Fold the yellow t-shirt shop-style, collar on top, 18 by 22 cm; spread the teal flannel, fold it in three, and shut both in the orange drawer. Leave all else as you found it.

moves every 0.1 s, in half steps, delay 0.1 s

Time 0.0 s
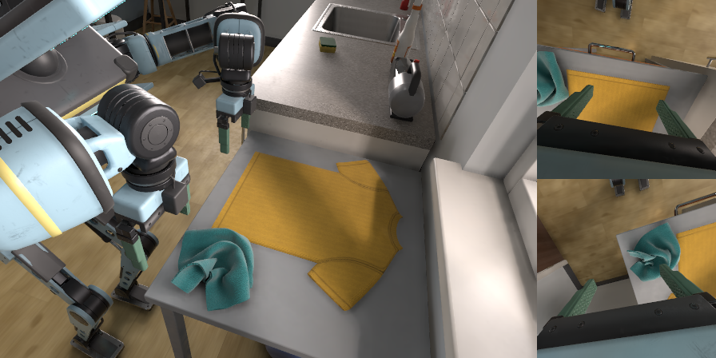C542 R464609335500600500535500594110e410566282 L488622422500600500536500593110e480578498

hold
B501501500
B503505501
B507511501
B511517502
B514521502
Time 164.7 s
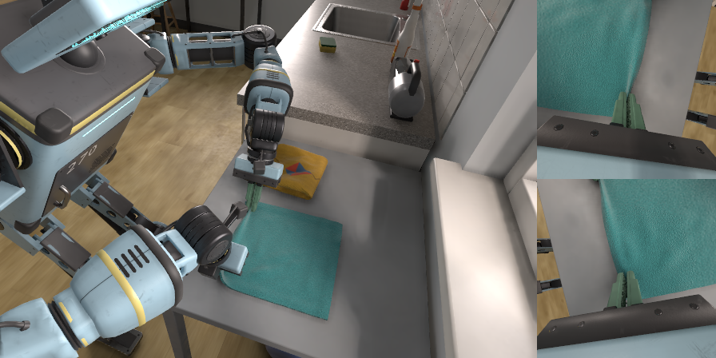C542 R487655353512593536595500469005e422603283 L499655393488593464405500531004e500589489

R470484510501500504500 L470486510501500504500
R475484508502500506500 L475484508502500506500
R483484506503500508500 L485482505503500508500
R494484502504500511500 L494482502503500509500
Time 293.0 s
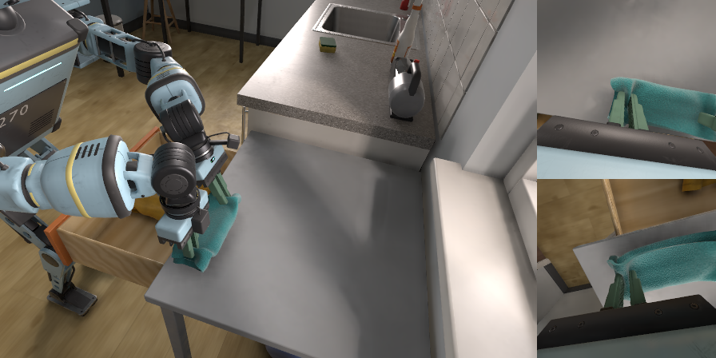C542 R470645354506600499531499595011e391595346 L484644389541590486469499405009e430597467

hold
R492496502498506501500 L499496504502506499500
R482492508498512501500 L496492506502510499500
R476490510498514501500 L492488507500512500500
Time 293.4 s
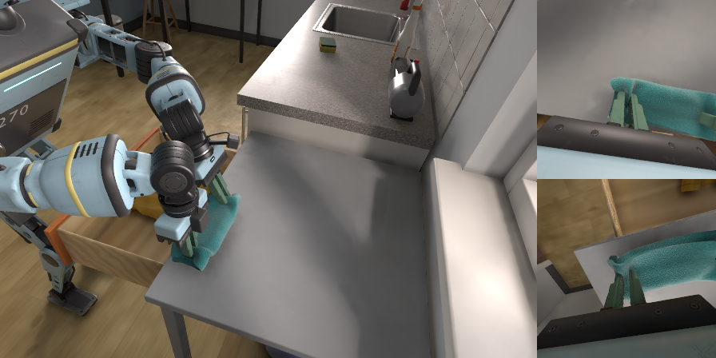C542 R469644355505600498533500594011e390594346 L484643389541590485466500406009e430597468

R476488510500514500500 L491488505500514500500
R474488511500514500500 L493488504500514500500
R475490513500514500500 L493488504500516500500
R473490513501516502500 L491490505500516500500
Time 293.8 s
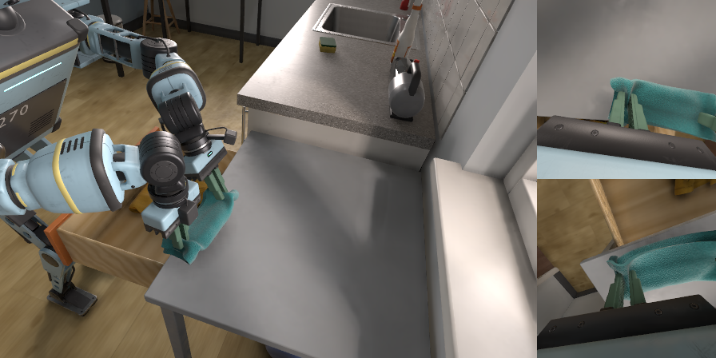C542 R464642357506600498542500591011e387594341 L482641390539590481458500409008e433596472

R473490515501518502490 L491492505500516500500
R473492515500518500500 L490494503500518500500
R473496515500516500500 L490494503500518500500
R473498515500516500500e489492487 L490496503500518500500
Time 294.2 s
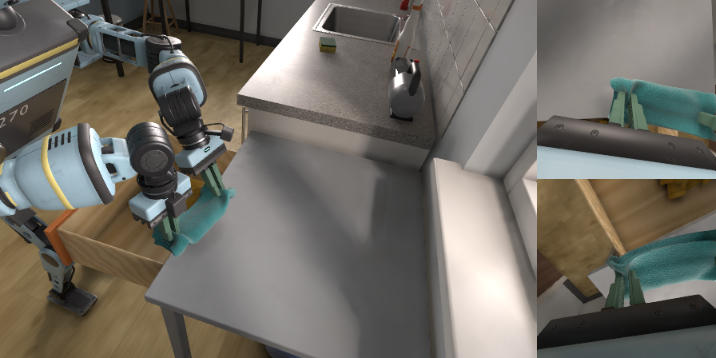C542 R459640360505600497552500586010e384593337 L480640391537590477449500414008e435596477

R474500517501518502500 L490500503500518500500
R475500519501520502500 L490500501500518500500
R475502519500520500500 L487500500500518500500
R476500518500518500500 L490498501500518500500
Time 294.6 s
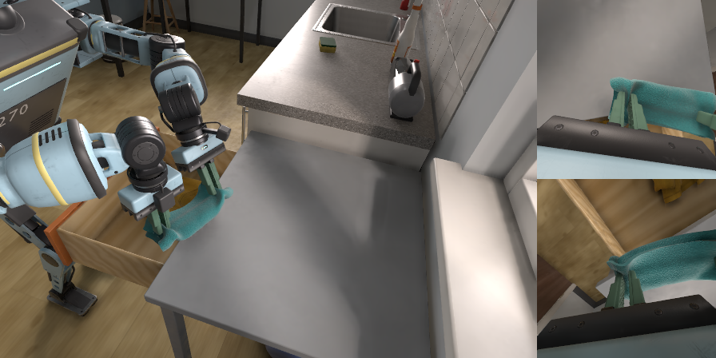C542 R453640364504600497563500578010e381592334 L478639391534590472437500422008e436596480

R475500519500520500500 L490500501500520500500
R475500519500520500500 L489500499500520500500
R475500519500520500500 L489502497500520500500
R475500521501520502500 L489502499500522500500
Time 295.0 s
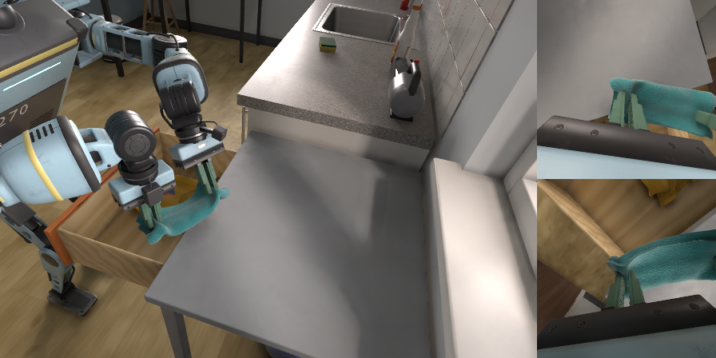C542 R447640368504600496573500568009e379593332 L475639391530590468427500432008e437597483

R475500521501522502500 L489500499500522500500
R475500521500522500500 L487500498500522500500
R475500521500522500500 L487500498500522500500
R475500521500522500500 L489500497500520500500
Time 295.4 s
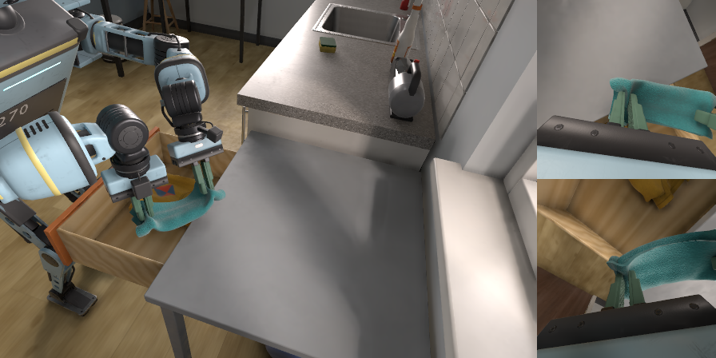C542 R442640372503600495582500557009e378593331 L473639391525590464417500444008e438598485

R475500521500522500500 L489500497500520500500
R475500521501522502500 L487500498500522500500
R476500523503522501500 L485500499500522500500
R476500523500522500500 L485500499500522500500
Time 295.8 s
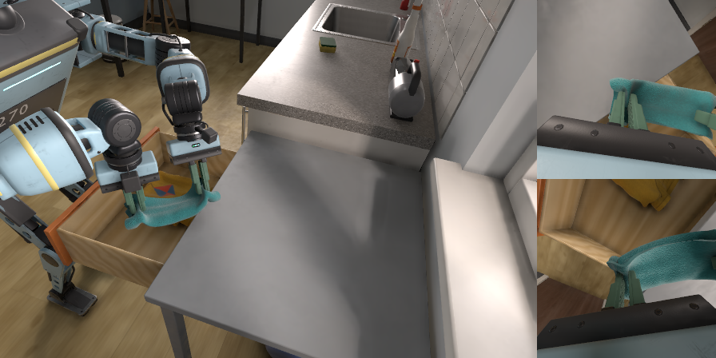C542 R436640377502600495590500543009e377593330 L470639391519590460410500456008e438599486

R475500521500522500500 L485500499500522500500
R475500521500522500500 L485500499500522500500
R473500521500522500500 L485500499500522500500
R473500521500522500500e500494500 L480502498500522500500
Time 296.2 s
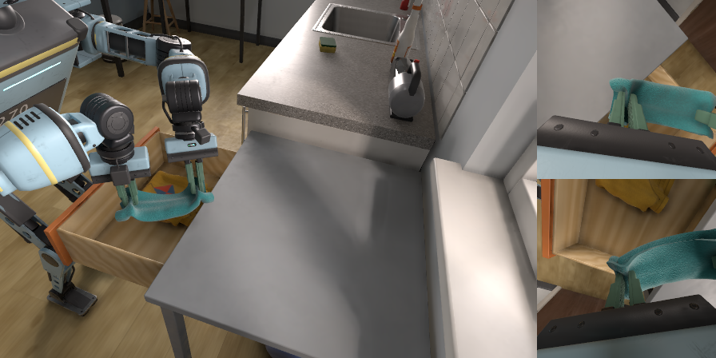C542 R431640381502600495596500529009e376593330 L467639390513590458404500471008e439599487

R474502523500522500500e500492500 L478504497500522500500
R474506523501522502500 L477506495500522500500
R474506523501522502500 L477506495500522500500
R474510523500522500500 L475510494500522500500
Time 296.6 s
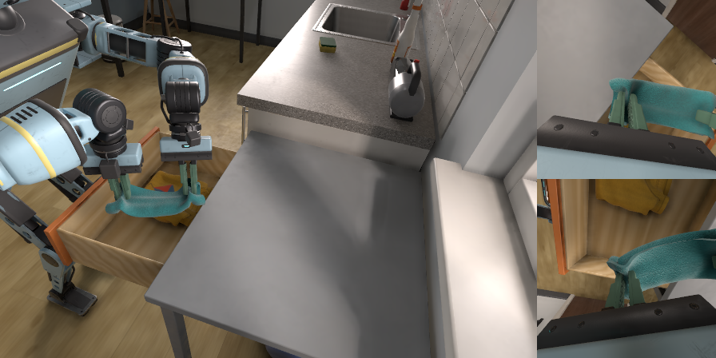C542 R425641386501600495599500514009e376593330 L463640389506590456401500486008e439601488

R475512525500522500500 L472510492500522500500
R475514525500522500500 L472512492500522500500
R476514523500522500500 L473514494500522500500
R477516520500522500500 L473516494500522500500
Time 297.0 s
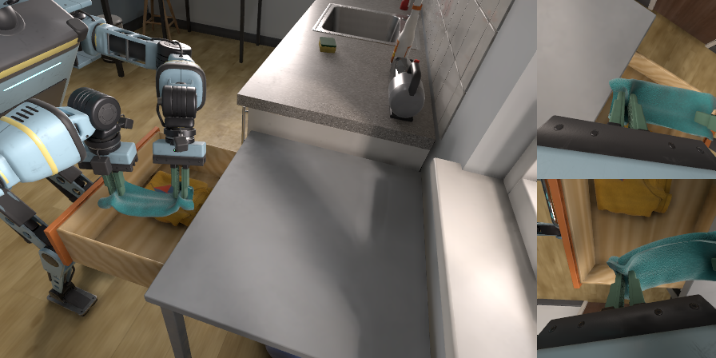C542 R420644391500600494600500498009e377594330 L457643388499590456400500502008e438603487

R479518519502520499500 L475516494500520500500
R481518519502520499500 L475518495500520500500
R482520516500520500500 L478522497500520500500
R483524514500518500500 L480526498500518500500
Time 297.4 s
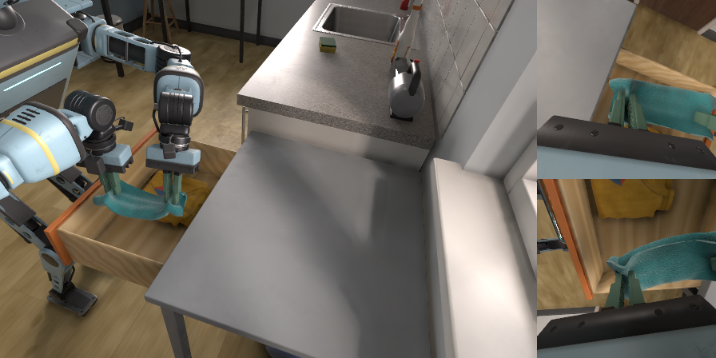C542 R415647395500600495599500484009e378596331 L451646387493590457401500516008e438605486

R485530511500514500500 L482530497500514500500
R486538509500510500500 L483538499500510500500
R489548510500508500500 L484548501500508500500
R490554508500508500500 L485554501500508500500
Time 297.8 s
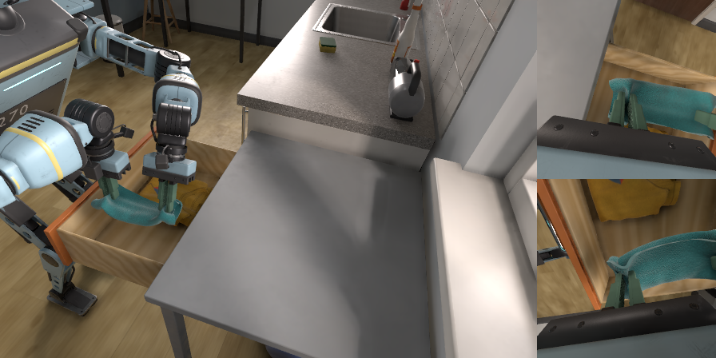C542 R412655398499600495597499475009e378600331 L448654386489590457403500525008e437609485

R492554507500508500500 L489554499500508500500
R495552504500506500500e501520504 L494550500
R498548501500504500500 L498548501500504500500
R500546500 L501546502
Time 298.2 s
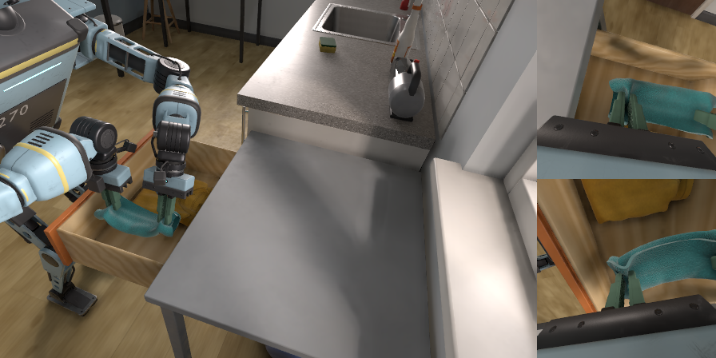C542 R411665399499600495596500472009e378605332 L446664386488590458404500528008e436615485

R500544500 L500544500
R500542500 L498542501
R499542498 L498542501
R499540498 L500540500
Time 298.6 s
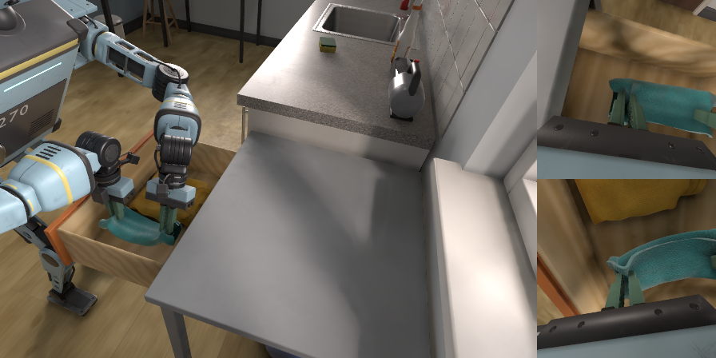C542 R411675399499600495596500471009e378610333 L446674387487590458404500529008e434620485

R500540500 L500540500
R500538500 L500538500
R500538500 L500536500
R500534500 L500536500
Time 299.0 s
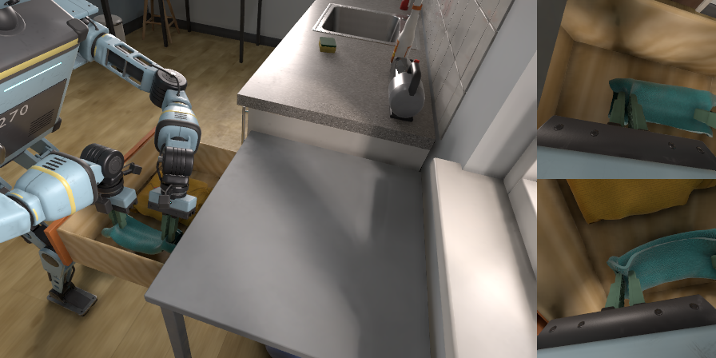C542 R411684399499600495596500471009e378615334 L446683386487590458404500529008e432624484

R500530500 L500532500
R500520500 L498520501
hold
hold
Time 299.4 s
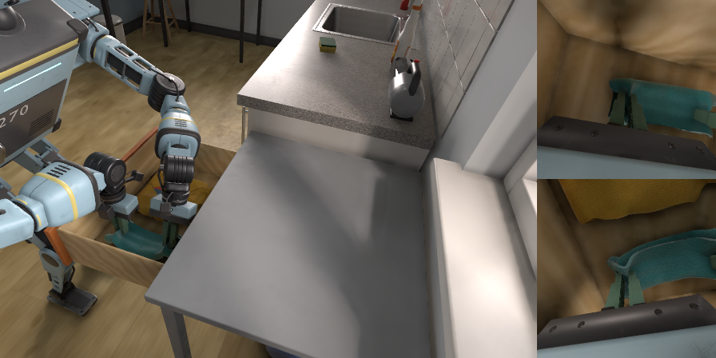C542 R411689399499600495596500471009e377618335 L446688386487590458404500529008e431627483

hold
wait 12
R500504500 L500504500
R500508500 L500508500
R498510501 L500510500
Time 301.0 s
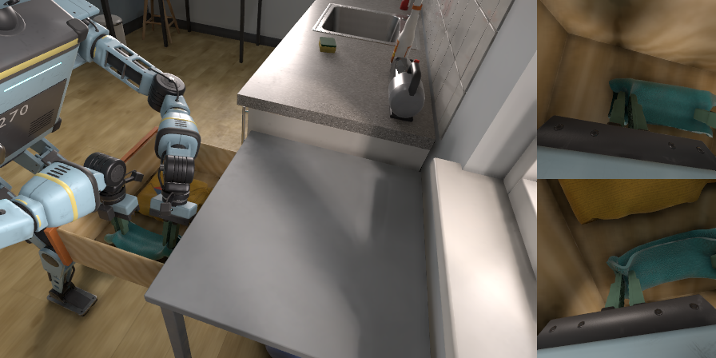C542 R411690399499600495596500471009e377619335 L446689387487590458404500529008e431627483

R498508501500500500510 L502510499500500500510
R498506501500500500504 L502506499500500500505
R498504501500502500512 L502504499500500500508
R498502501 L504502499
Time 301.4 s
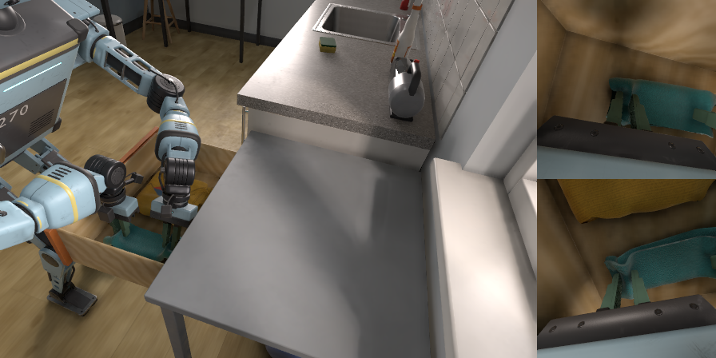C542 R410691399499600495596500472018e377620335 L446690386487590458404500529014e430628483

R496500501500500500515 L504500499500500500520
R496498501 L504498499
R496498501500500500512 L506498498500500500512
R496498501
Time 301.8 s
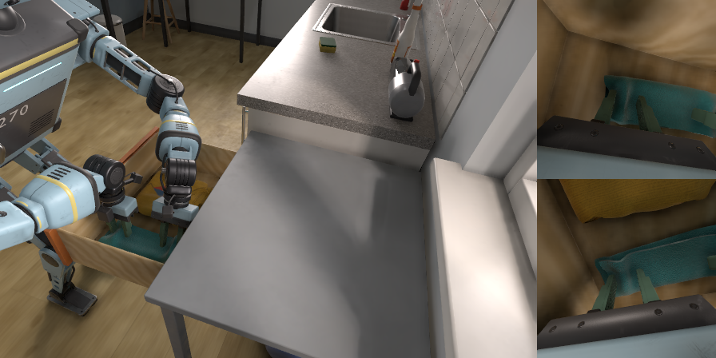C542 R410691399498600495596500471043e377620335 L447690386487590458404500529043e430628482

R498498501500500500510 L502498499500500500510
R498498501
R500496500500500500506 L502496499500500500506
hold
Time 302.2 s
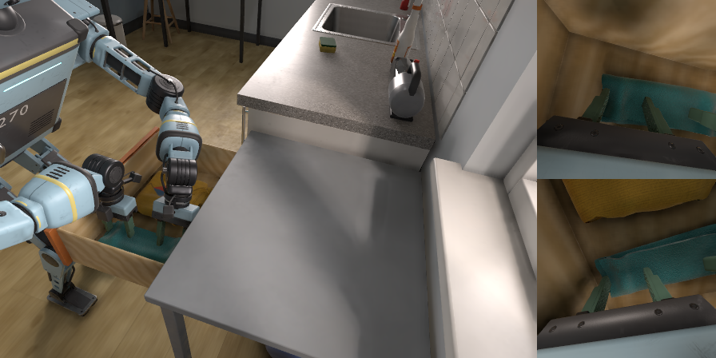C542 R409691399498600495596500471064e377620335 L447690386487590458404500529064e430628482

R500498500 L500498500
R500498500
hold
hold
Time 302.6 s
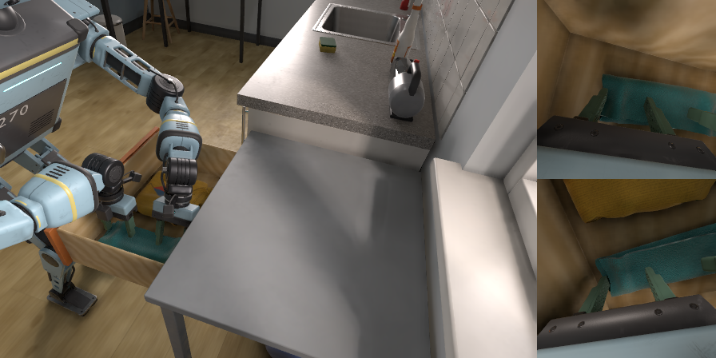C542 R409690399499600495596500471064e377619335 L447690386487590458404500529064e430628482

hold
R500492500 L500484500
R502484499500500500497 L498470501
R502478499 L499462503
R502476499 L497464503
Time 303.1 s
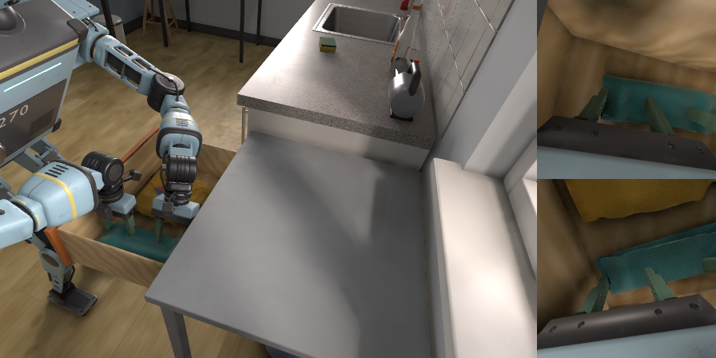C542 R409689399499600495596500471063e377619334 L447687386487590458404500529064e431626482

R502474499 L496462501
R502474499500500500497 L497460503
R500474500e506478500 L497458505
R501474502e506478498 L497456505
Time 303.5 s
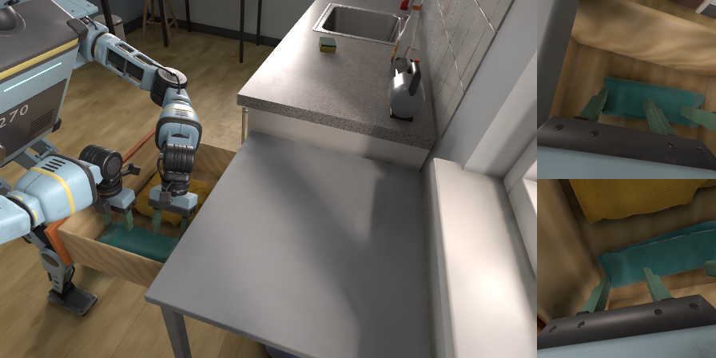C542 R410683399499600495596500471058e377616334 L446678387487590458404500529064e433623484

R501472502e504484499 L496454508
R501470502502500499495 L497454509
R501468502 L498452513
R501468504504502499500 L497452516
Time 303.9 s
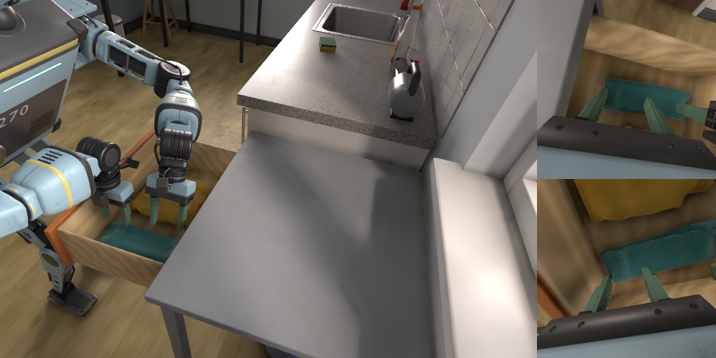C542 R410678399499600495596500471053e378612333 L446670388487590458404500529064e436618487

R500466506504502499500 L498452520
R499464509504502499495 L499454521
R501464508506502498500 L497454522
R499466509506502498500 L500456525
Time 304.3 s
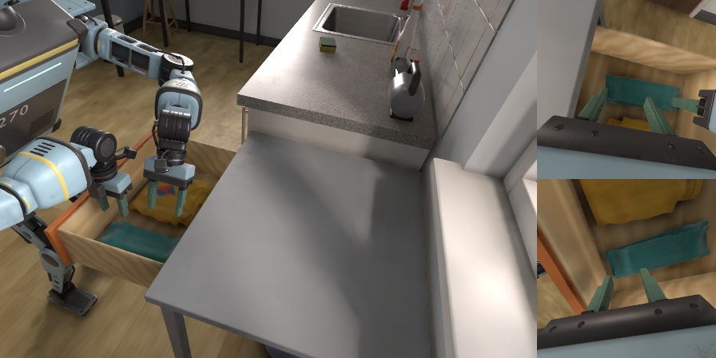C542 R410671400500600498595500470048e378609332 L445660392487590458404500529064e438613492

R497468511506502498500 L499456528501502497500
R497472511 L499460528
R500482506502500499500 L499476517
R501494502502500499497
